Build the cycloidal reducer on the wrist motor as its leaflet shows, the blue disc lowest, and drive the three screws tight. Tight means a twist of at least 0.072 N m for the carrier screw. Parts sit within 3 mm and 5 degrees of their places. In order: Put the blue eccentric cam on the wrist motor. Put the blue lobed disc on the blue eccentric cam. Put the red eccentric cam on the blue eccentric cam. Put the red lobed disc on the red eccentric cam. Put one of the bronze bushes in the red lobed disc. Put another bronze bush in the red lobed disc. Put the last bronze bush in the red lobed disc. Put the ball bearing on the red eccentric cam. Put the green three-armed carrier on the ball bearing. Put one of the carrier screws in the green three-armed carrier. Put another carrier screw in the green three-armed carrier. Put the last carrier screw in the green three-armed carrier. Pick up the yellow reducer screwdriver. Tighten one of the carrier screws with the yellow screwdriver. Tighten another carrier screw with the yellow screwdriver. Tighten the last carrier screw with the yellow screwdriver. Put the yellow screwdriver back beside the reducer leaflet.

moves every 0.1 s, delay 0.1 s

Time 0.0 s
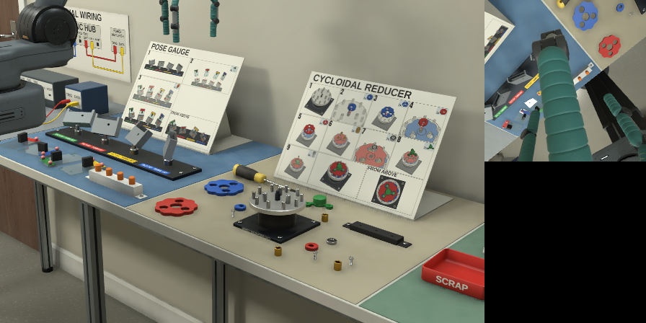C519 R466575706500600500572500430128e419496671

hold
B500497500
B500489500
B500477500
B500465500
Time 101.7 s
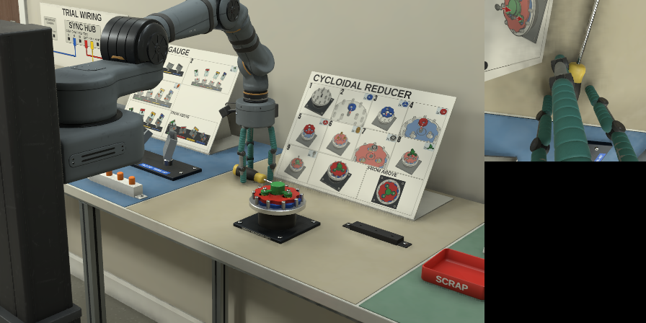C519 R511662699500600500524500403068e487551661

R500500500500500500460
R500500500500500500460
R500500500500500500460
R500500500500500500460
R500500500500500500460
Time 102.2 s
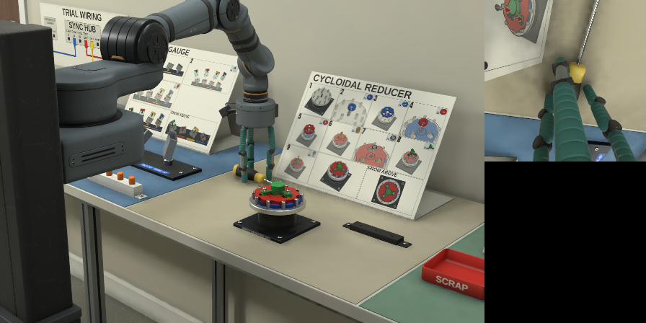C519 R511662699500600500524500403055e487551661

R500500500500500500460
R500500500500500500490
R500500500500500500490
R500500500500500500490
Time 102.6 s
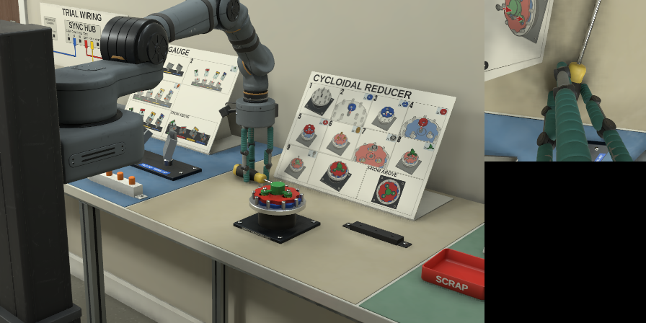C519 R511662699500600500524500403045e487551661

hold
R500493500
R500479500
R504465494503503503500
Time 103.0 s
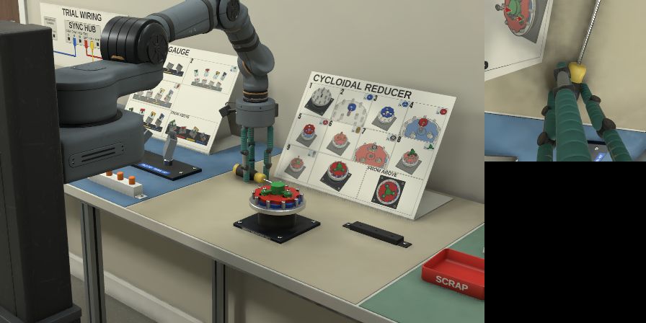C519 R511661699500600500524500403044e487550661

R510457483509509509500
R520459470514514514500
R528466460517517517500
R532472456519517517500
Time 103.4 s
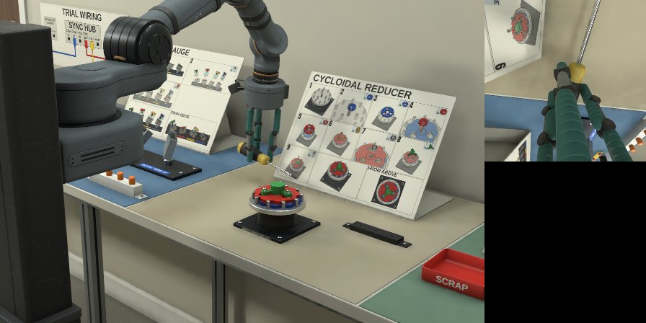C519 R515645693491599512512513402044e494533649

R532474456521517515500
R532473456522517513500
R532473455522517511500
R534475454523517510500
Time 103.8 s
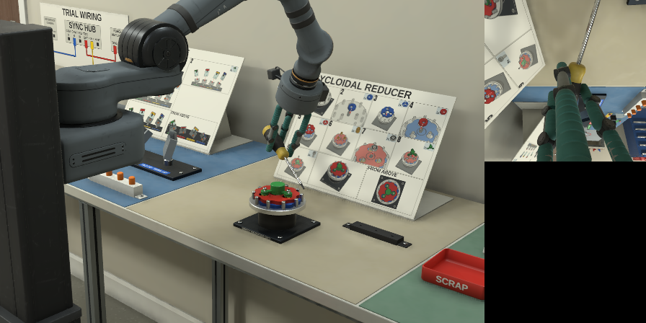C519 R528634674479587544483541411044e512523622

R535479454523517509500
R536484453524517507500
R537492451524517505500
R537497450524517503500
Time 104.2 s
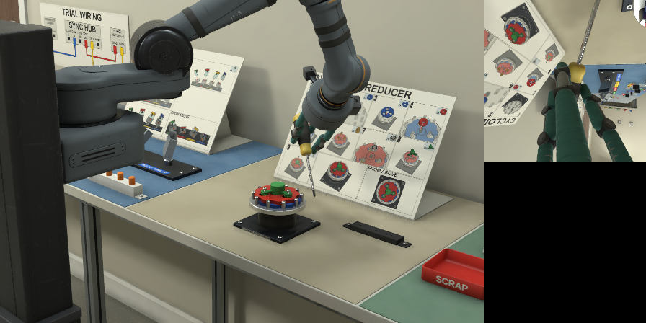C519 R542625655484564575457564436044e526525594

R537498450524517502500
R537498450525517500500
R536498450524517499500
R533498455522516498500
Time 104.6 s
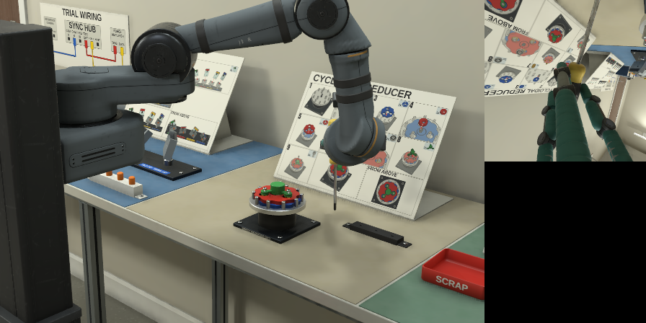C519 R558623633504532594444579476044e536543566

R526498464517513497500
R517499477511509498500
R507500491
hold
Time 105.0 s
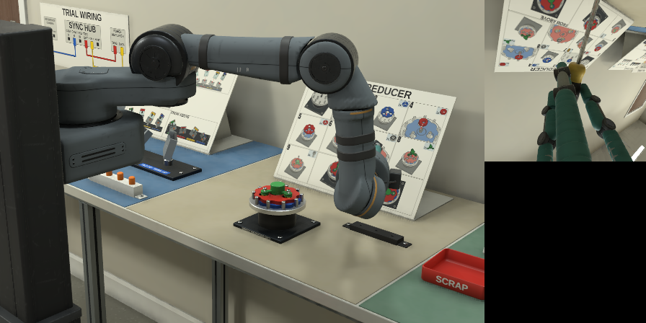C519 R569623617523507597445583507044e537561551

hold
R500499500500500500500
R500501500
R499503501
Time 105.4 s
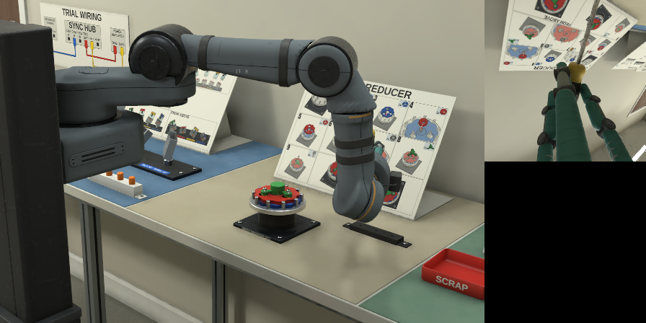C519 R569623617524506597445583508044e537561550

R499505501
R500506501
R500506501
R499505501
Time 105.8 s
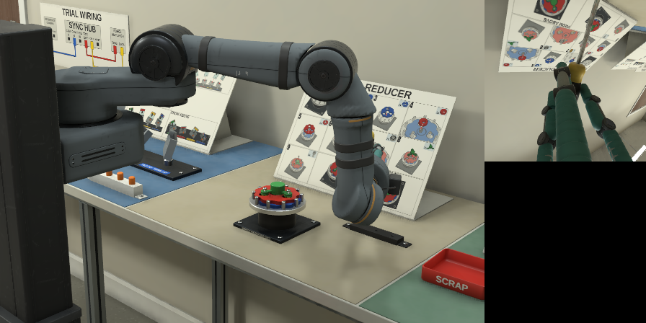C519 R569625617524506597445583508044e537563550

R499505502499500499500
R499505501
R500504500
R501504499
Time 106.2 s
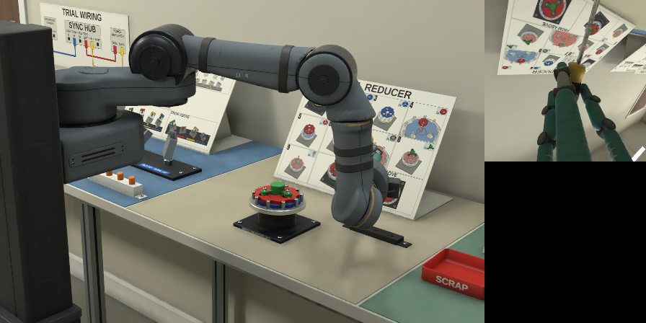C519 R569627618524507597446584508044e537565551

R500504500
R499504500
R500504500
hold
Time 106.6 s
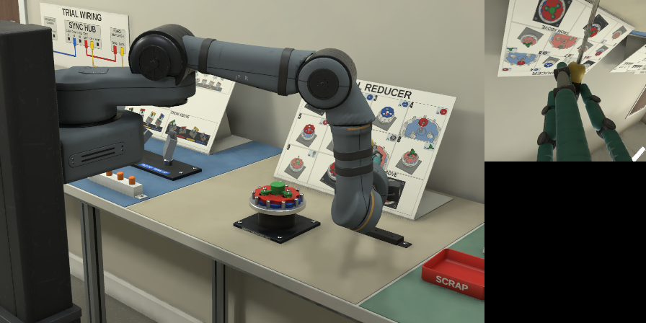C519 R569628617524507597446584508044e537566551

hold
R501500501
hold
hold
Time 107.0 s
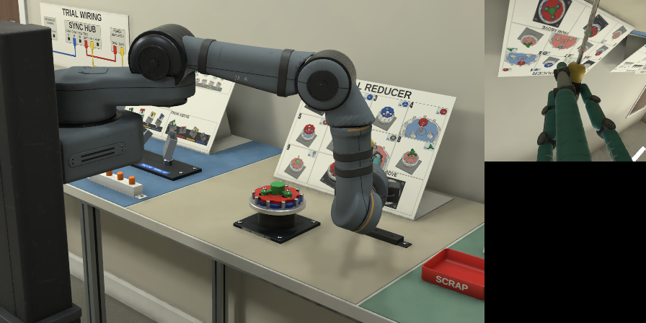C519 R569629617524507597445583508044e537567551

R500500500
hold
hold
R500501501500500500540
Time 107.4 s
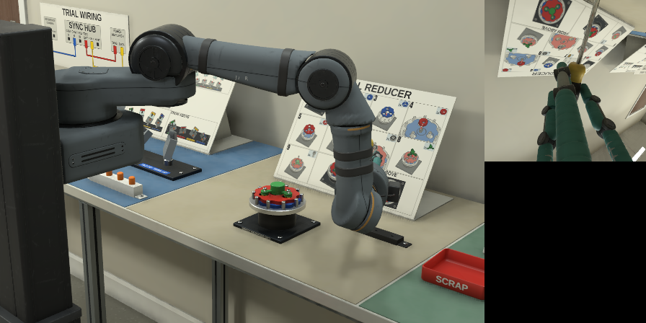C519 R569629617524507597445583508044e537567551

hold
hold
hold
hold
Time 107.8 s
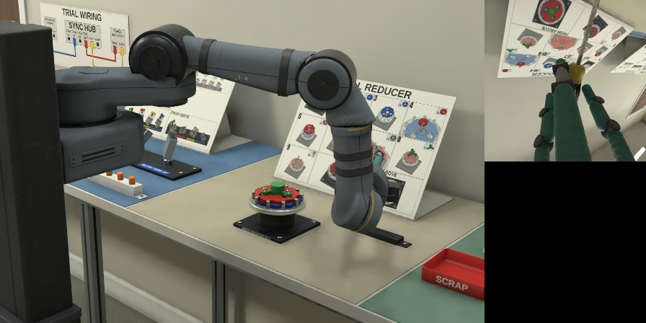C519 R569629618524507597445583508060e537567551

hold
hold
hold
R501501500497501501500
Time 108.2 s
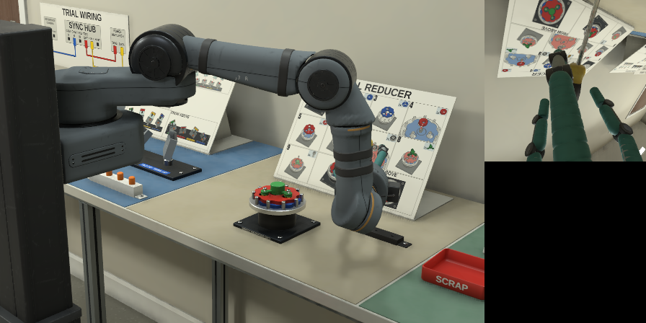C519 R569629618524507597445583508084e537567551

R503503500489501502500
R504505502479500505500
R503506503471499507500
R501507503466499508500
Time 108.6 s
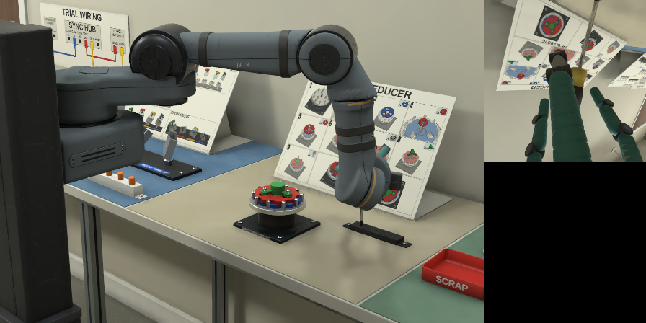C519 R570630618524528593441580491084e537557553

R501508502464500509500
R500508501464500509500
R499509501465500508500
R499509501467500507500
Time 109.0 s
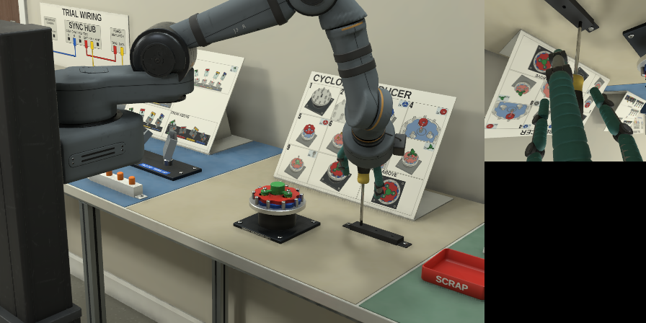C519 R570634619516573567432557454084e531531570

R500507501471500506500
R499507500473500506500
R498507500474500506500
R496508500474500506500
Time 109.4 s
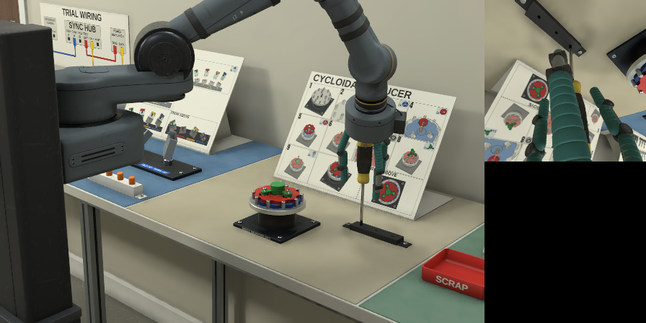C519 R569637619507594532428527437084e526523587

R496508499476500505500
R496506498481500503500
R497504497487500502500
hold
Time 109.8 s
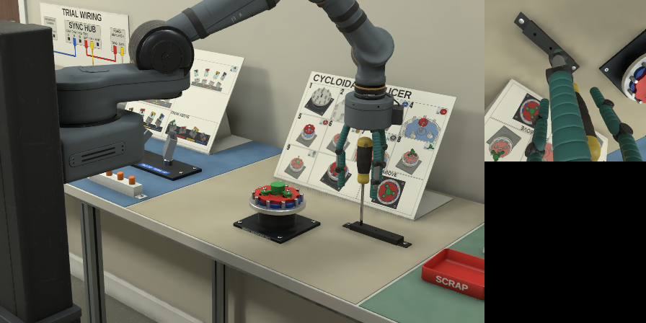C519 R568639619501600503427503432084e524527602

hold
hold
hold
R499500500500500500468
hold
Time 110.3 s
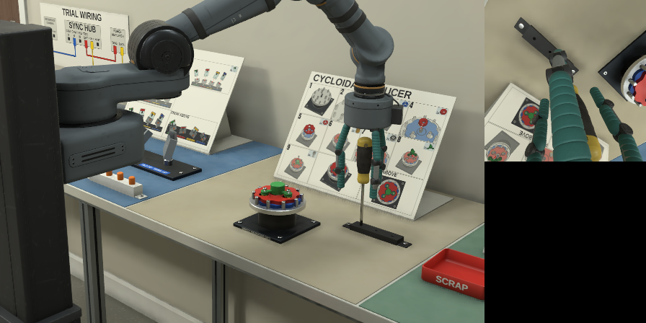C519 R568640618501600500427500432084e524528604

R499500499
hold
hold
hold
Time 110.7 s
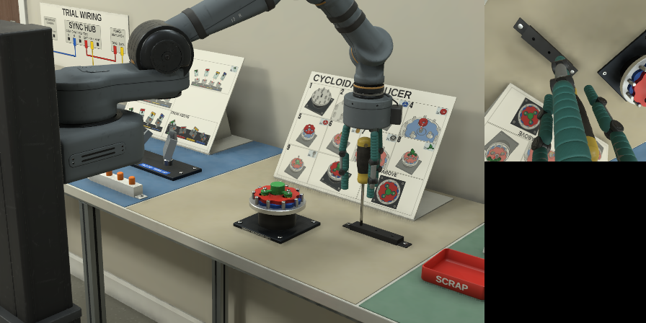C519 R567640618501600500427500432059e524528604

hold
hold
R500500500500500500460
R500500500500500500460
R500500500500500500460
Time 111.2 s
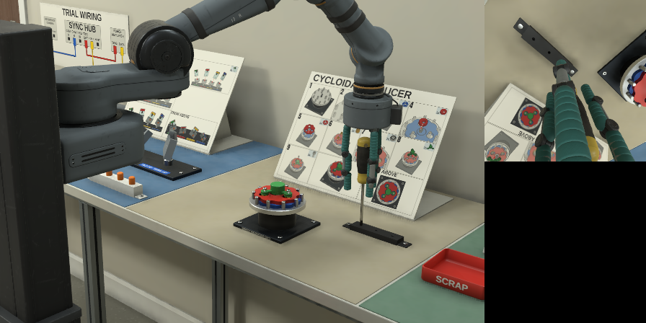C519 R567640618501600500427500432050e524528604

R500500500500500500460
R500500500500500500460
hold
hold
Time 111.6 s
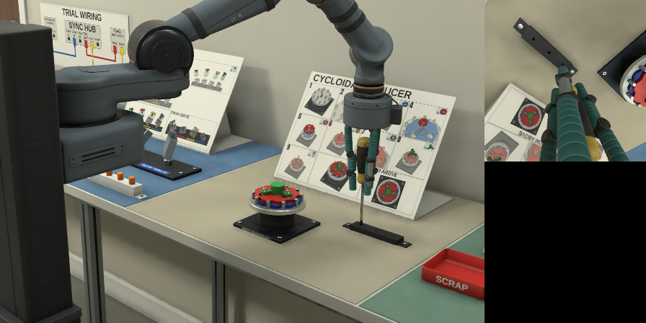C519 R567640618501600500427500432030e524528604

hold
hold
hold
R500498500
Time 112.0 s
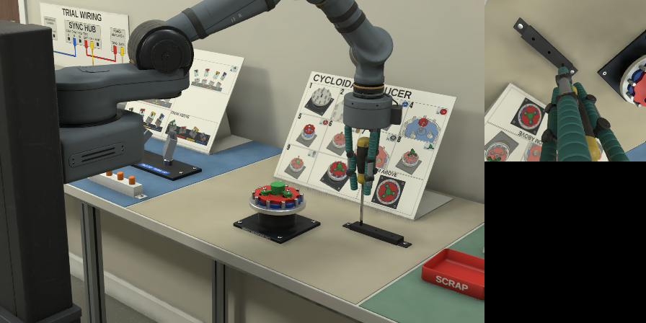C519 R567640618501600500427500432029e524528604

R500493500
R500489500500497500500
R499487500500491500500
R496485500499479500500
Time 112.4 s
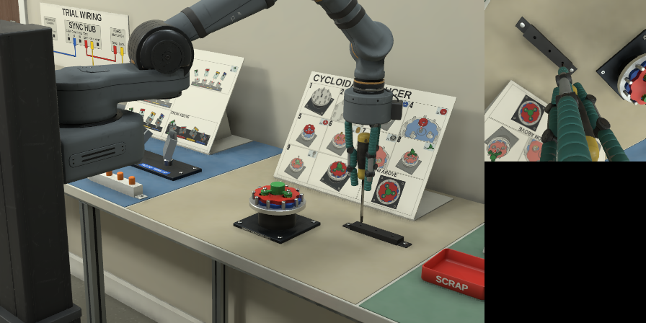C519 R567636618501600500429500430028e523526604

R490483500499462500500
R483482500499451501500
R479484500499448501500
R477487500500447501500
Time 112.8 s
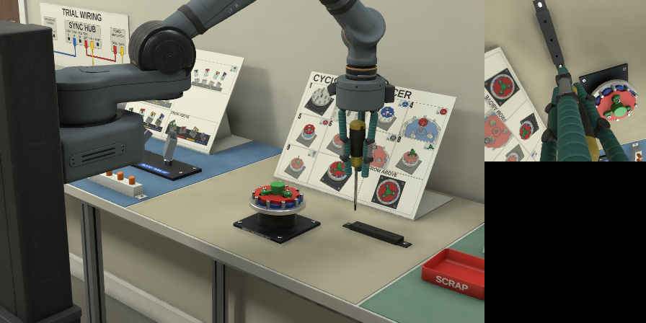C519 R562629618501600499479500402028e519519603

R476488500500447501500
R476487500499447501500
R476487500499447501500
R476487500499447501500
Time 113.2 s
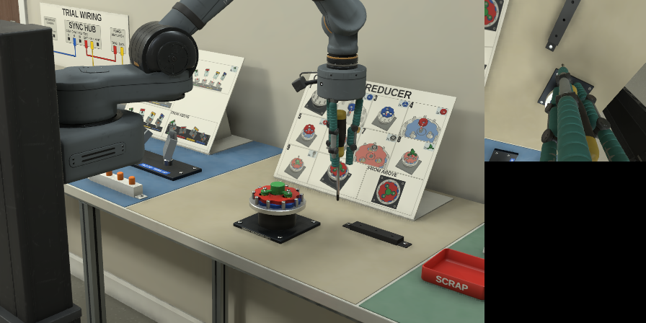C519 R552624618501600500555499417028e512511601

R476487500499447501500
R477487500499447501500
R477488500499447501500
R476489501499447501500
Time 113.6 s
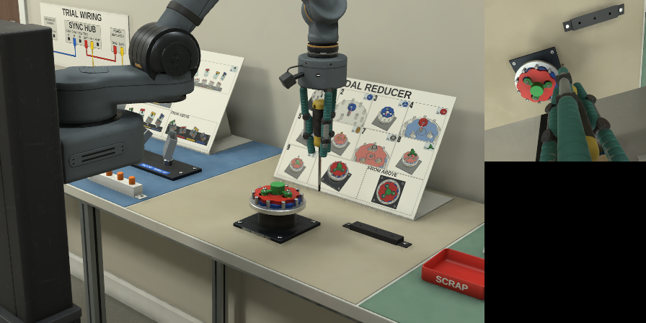C519 R542618618501600500598499481028e505504598

R475490500499447501500
R474492500499447501500
R474496500499447501500
R479502501500452501500
